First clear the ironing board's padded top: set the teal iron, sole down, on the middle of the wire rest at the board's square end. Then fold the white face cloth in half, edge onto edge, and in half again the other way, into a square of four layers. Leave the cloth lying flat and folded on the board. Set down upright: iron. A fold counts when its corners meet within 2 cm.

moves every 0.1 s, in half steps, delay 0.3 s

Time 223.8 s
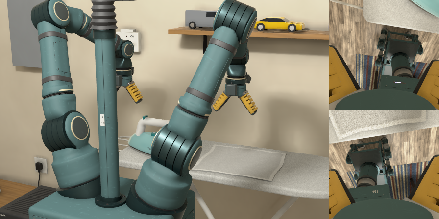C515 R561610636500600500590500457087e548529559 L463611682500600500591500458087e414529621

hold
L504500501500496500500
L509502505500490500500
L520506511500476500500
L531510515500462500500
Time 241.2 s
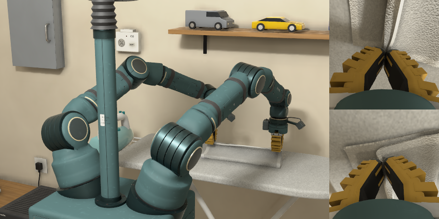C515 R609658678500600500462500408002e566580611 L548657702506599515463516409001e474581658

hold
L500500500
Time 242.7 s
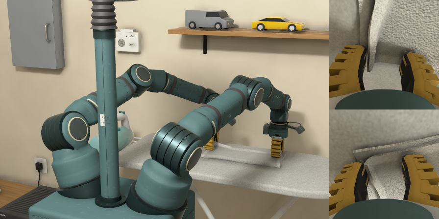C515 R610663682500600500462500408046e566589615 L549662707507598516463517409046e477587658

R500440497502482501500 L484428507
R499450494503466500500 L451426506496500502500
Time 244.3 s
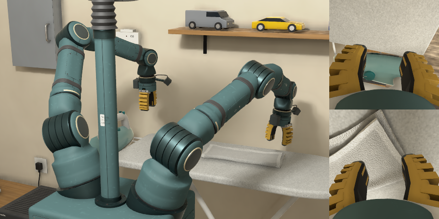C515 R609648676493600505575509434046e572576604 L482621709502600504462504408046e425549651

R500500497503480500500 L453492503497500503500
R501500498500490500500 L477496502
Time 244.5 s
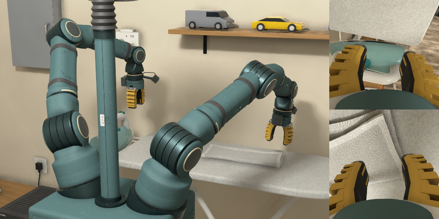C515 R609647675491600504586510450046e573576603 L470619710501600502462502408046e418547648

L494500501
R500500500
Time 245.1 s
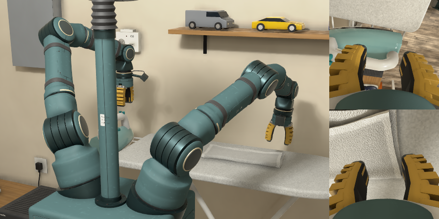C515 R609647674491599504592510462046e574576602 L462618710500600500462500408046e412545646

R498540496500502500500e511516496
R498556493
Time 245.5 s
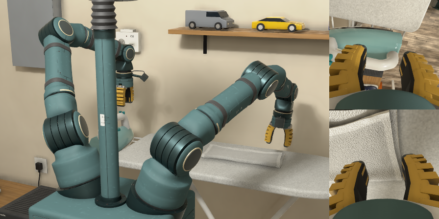C515 R608650674491599504592510462048e574576602 L462618710500600500462500408046e412545646

R495540496
R498528499
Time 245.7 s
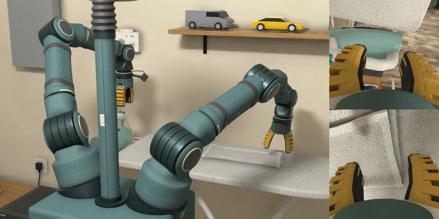C515 R608656673490599504592510462058e575579601 L462618710500600500462500408046e412545646

R500520500
R500518500
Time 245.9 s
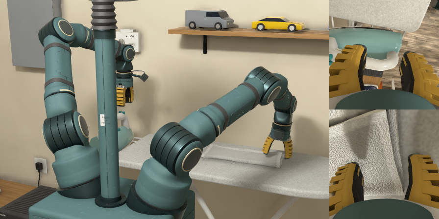C515 R608662673490599504592510462058e576581602 L462618710500600500462500408046e412545646

R500510500
hold
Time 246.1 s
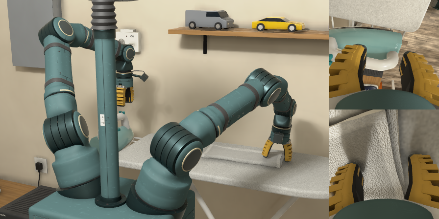C515 R608664673490599504592510462058e576582602 L462618710500600500462500408046e412545646

hold
R500506500502500501460
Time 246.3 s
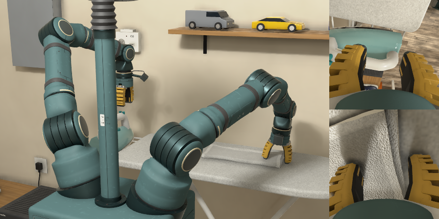C515 R608665673491600504592510462058e576583602 L461618710500600500462500408046e412545646

R500506500502500501460
R500506500500500503460
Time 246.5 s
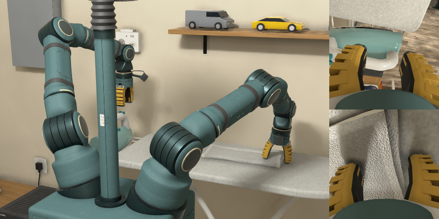C515 R608665673491600504592510462058e576583602 L461618710500600500462500408046e412545646

hold
hold
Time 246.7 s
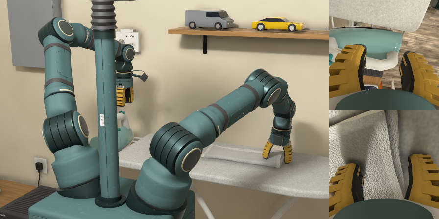C515 R608665673491600504592510462058e576583602 L461618710500600500462500408046e412545646

R496508502500500503460
R492508504500500503490
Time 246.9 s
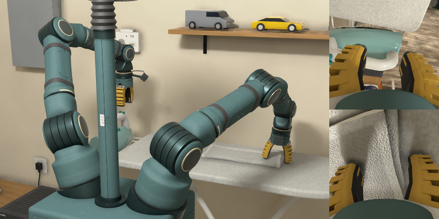C515 R608665673491599504592510462057e577583602 L461618710500600500462500408046e412545646

R500506500500500500490
R503506500500500500490
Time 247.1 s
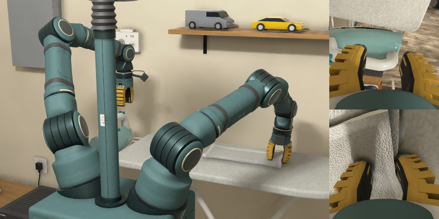C515 R608665673491599504592510462024e577583602 L462618710500600500462500408046e412545646

R504506498500500500492
R504508498498500499492
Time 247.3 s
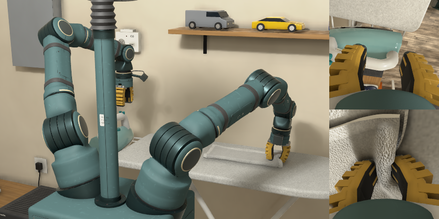C515 R607665673490599504592511462017e577583602 L461618710500600500462500408046e412545646

R500506500498500499490
R503506497498500499495
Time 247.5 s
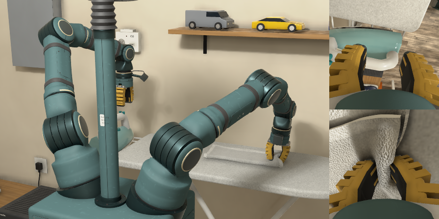C515 R608665673490599504592511462021e577583602 L461618710500600500462500408046e412545646

hold
hold
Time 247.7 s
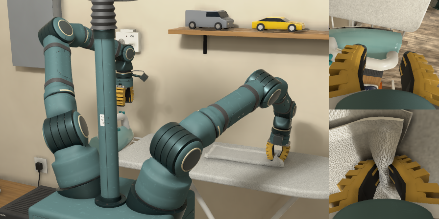C515 R607665673490599504592511462010e577583602 L461618710500600500462500408046e412545646

hold
R501506498
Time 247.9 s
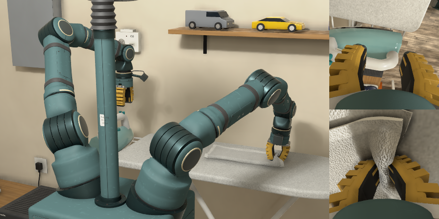C515 R607665673490599504592511462010e577583602 L461618710500600500462500408046e412545646

R497498500498500499500
R492486504498500496500
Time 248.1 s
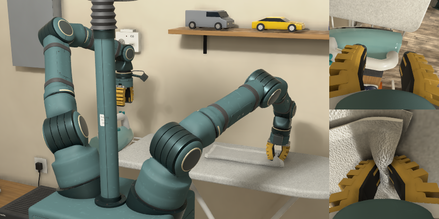C515 R607665673490599504592511462008e577583602 L461618710500600500462500408046e412545646

R480464509496500492500
R469444513495500491500
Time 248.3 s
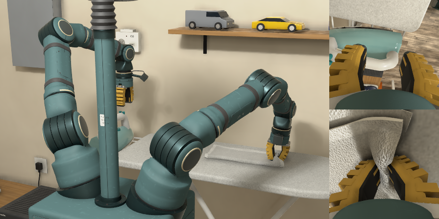C515 R607665673490599504592511462008e577583602 L461618710500600500462500408046e412545646

R458430517493500486500
R452432520493500484500
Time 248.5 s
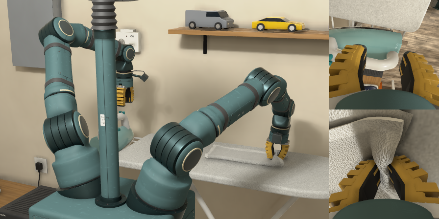C515 R606663674492600504592509462007e576582602 L462618710500600500462500408046e412545646

R444438524491500480500
R439448527489500475500
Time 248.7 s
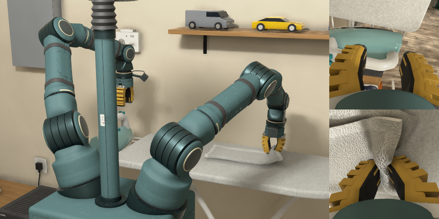C515 R603657675496600502592505461007e573577603 L462618710500600500462500408046e412545646

R435460529487500471500
R433470531486500470500
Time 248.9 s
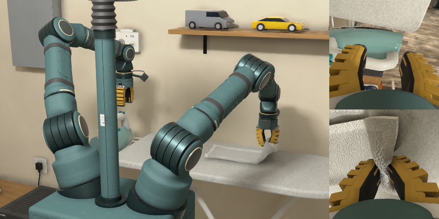C515 R598650677502600500592498461007e569571604 L462618710500600500462500408046e412545646

R435484529485500467500
R439498527485500467500
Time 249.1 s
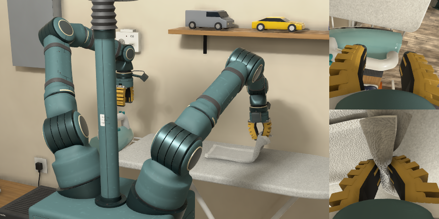C515 R591645680512599496591488462007e562567606 L462618710500600500462500408046e412545646

R444510524485500467500
R445516522485500467500
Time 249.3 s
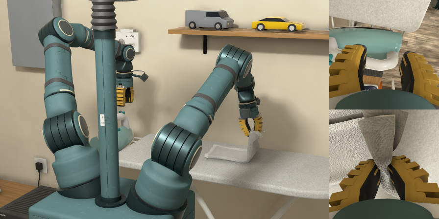C515 R584642683522597491589476462007e555564610 L462618710500600500462500408046e412545646

R451516522487500471500
R458516520489500475500
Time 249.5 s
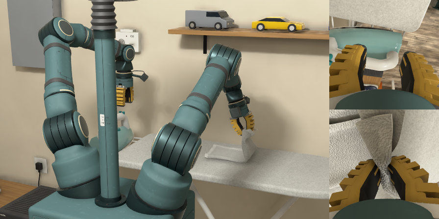C515 R578642685533593486586464464007e548564615 L462618710500600500462500408046e412545646

R471512513492500481500
R481508508495500488500
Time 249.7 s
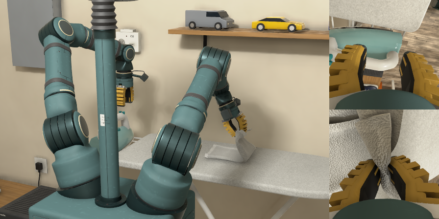C515 R572644688544588481581452466007e541566619 L462618710500600500462500408046e412545646

hold
R497502500
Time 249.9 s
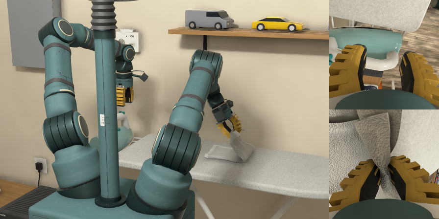C515 R568646690551583478577445468007e535569623 L462618710500600500462500408046e412545646

hold
hold
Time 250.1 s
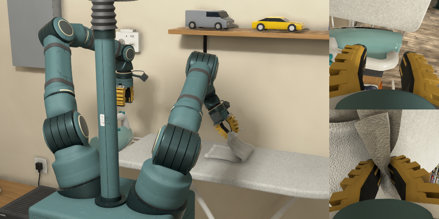C515 R566646690554581477575441469007e532570625 L462618710500600500462500408046e412545646

hold
hold
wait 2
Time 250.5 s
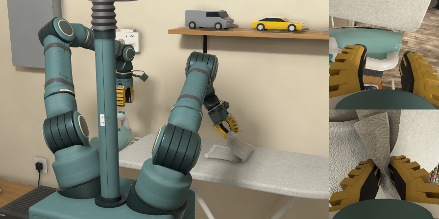C515 R566646690554581477575442469007e532571625 L462618710500600500462500408046e412545646

R495506503498500496500
R488514505496500492500
R477526509496500486500
R469536513494500482500
